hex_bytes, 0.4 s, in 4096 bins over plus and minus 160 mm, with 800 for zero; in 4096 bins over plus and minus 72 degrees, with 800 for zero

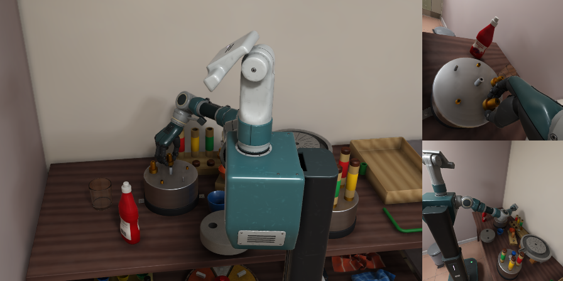R -144 1059 1647, 0 100 0, -76 0 -64, 24, tips 13 27 124, 24 66 125, 6 65 125, -10 40 61, -21 40 56. Base. Camera 2010, 0 51 86, 100 -1 0

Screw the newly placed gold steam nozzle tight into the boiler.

7F87EA7EA7F97FDC8AE6F80E80C8008008008008008008008018057DD7F78027E2800800800
